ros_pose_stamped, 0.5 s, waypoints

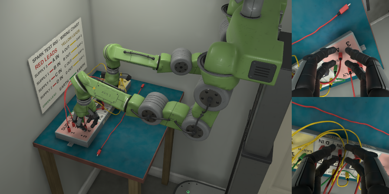R 595 -62 92, 9 3 -100, -29 96 0, 19, tips 18 -17 147, 18 17 147, -18 18 146, -18 -18 147. L 610 165 88, 7 -4 -100, 54 84 0, 19, tips 18 18 146, 18 -18 146, -18 -18 147, -18 19 147. Base. Camera 20 1010 1092, 26 -72 -64, -93 -36 2
right_pose: {position: {x: 0.5954, y: -0.0619, z: 0.0918}, orientation: {x: -0.144, y: 0.989, z: 0.007, w: 0.044}}
right_gripper: {position: 0.0187}
right_thumb: {thumb_x: 0.0184, thumb_y: -0.0173, thumb_z: 0.1468}
right_index: {index_x: 0.0184, index_y: 0.0174, index_z: 0.1465}
right_middle: {middle_x: -0.0184, middle_y: 0.0183, middle_z: 0.1464}
right_ring: {ring_x: -0.0184, ring_y: -0.0183, ring_z: 0.1471}
left_pose: {position: {x: 0.6105, y: 0.1648, z: 0.0880}, orientation: {x: 0.279, y: 0.960, z: -0.011, w: 0.038}}
left_gripper: {position: 0.0193}
left_thumb: {thumb_x: 0.0184, thumb_y: 0.0178, thumb_z: 0.1465}
left_index: {index_x: 0.0184, index_y: -0.0175, index_z: 0.1464}
left_middle: {middle_x: -0.0184, middle_y: -0.0184, middle_z: 0.1466}
left_ring: {ring_x: -0.0184, ring_y: 0.0194, ring_z: 0.1470}
base: {forward: 0.0000, left: 0.0000, turn_left: 0.000}

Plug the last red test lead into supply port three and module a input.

right_pose: {position: {x: 0.5699, y: -0.0923, z: 0.1433}, orientation: {x: -0.218, y: 0.975, z: -0.037, w: -0.001}}
right_gripper: {position: 0.0189}
right_thumb: {thumb_x: 0.0184, thumb_y: -0.0172, thumb_z: 0.1468}
right_index: {index_x: 0.0184, index_y: 0.0178, index_z: 0.1466}
right_middle: {middle_x: -0.0184, middle_y: 0.0181, middle_z: 0.1461}
right_ring: {ring_x: -0.0184, ring_y: -0.0185, ring_z: 0.1472}
left_pose: {position: {x: 0.5915, y: 0.1788, z: 0.1222}, orientation: {x: 0.357, y: 0.933, z: 0.047, w: -0.020}}
left_gripper: {position: 0.0196}
left_thumb: {thumb_x: 0.0184, thumb_y: 0.0179, thumb_z: 0.1465}
left_index: {index_x: 0.0184, index_y: -0.0178, index_z: 0.1462}
left_middle: {middle_x: -0.0184, middle_y: -0.0171, middle_z: 0.1463}
left_ring: {ring_x: -0.0184, ring_y: 0.0176, ring_z: 0.1461}
